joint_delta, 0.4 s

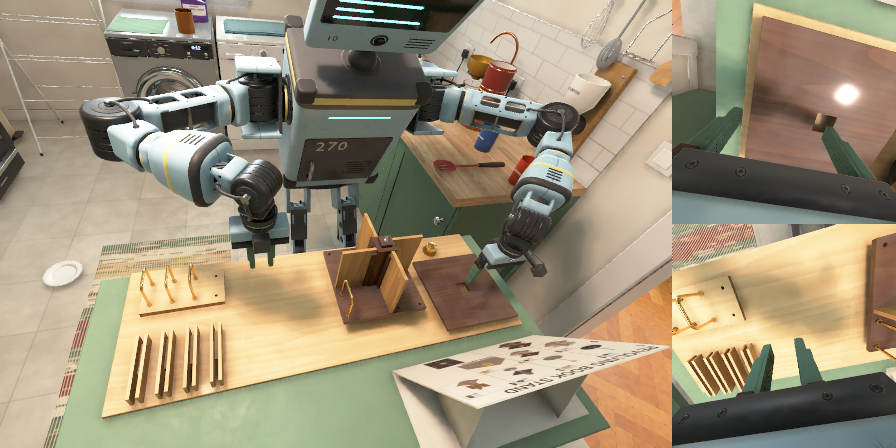R joints 121 61 -97 119 93 -88 -122, 430 -284 181, 1 0 -100, 0 100 0, 28. L joints 127 52 -125 100 -85 65 -137, 496 329 71, 0 0 -100, -1 -100 0, 104. Torso joints 437. Base. Camera 880 -309 749, -66 27 -70, 25 96 13

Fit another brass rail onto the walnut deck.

R480669510531476488364500 L501500500500500501500500
